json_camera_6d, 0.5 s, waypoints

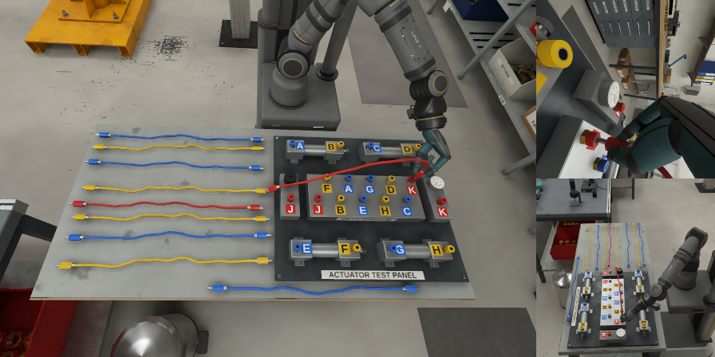R 405 -16 664, -41 83 37, 83 51 -22, 2, tips 14 30 104, 13 50 105, 6 38 53. Base. Camera 1482, 5 -44 -89
{"arm": {"position": [0.405, -0.016, 0.664], "rotation": [0.370, -0.223, 0.902, 0.833, 0.508, -0.217], "gripper": 0.002, "thumb": [0.014, 0.030, 0.104], "index": [0.013, 0.050, 0.105], "middle": [0.006, 0.038, 0.053]}, "base": [0.000, 0.000, 0.000]}

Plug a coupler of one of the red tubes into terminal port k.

{"arm": {"position": [0.404, -0.011, 0.673], "rotation": [0.360, -0.227, 0.905, 0.832, 0.516, -0.201], "gripper": 0.000, "thumb": [0.015, 0.055, 0.093], "index": [0.018, 0.024, 0.091], "middle": [0.006, 0.038, 0.053]}, "base": [0.000, 0.000, 0.000]}
